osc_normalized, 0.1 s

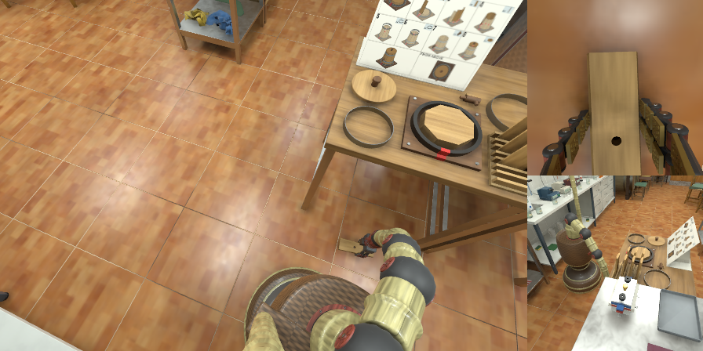R 532 -126 20, 0 0 -100, -95 -30 0, 65. Base. Camera 30 223 1485, 37 24 -90, 53 -85 0

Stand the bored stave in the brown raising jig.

[0.005, 0.002, 0.006, 0.000, 0.000, 0.000, 0.14, 0.000, 0.000, 0.000]
